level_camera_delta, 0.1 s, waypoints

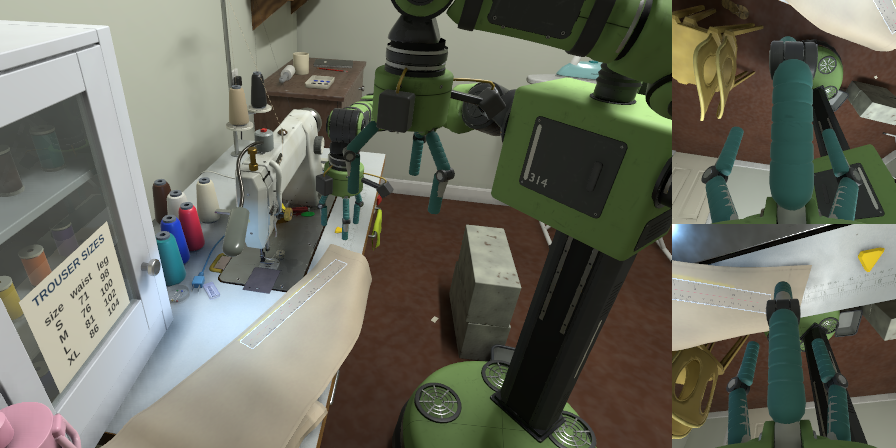R 29 520 838, 0 100 -1, -15 1 99, 70. L 86 250 485, 0 100 0, -56 0 83, 102. Camera 1371, 2 52 85, 100 -3 0

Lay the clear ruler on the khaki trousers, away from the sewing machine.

R466508405501507500493 L500501499500500500500
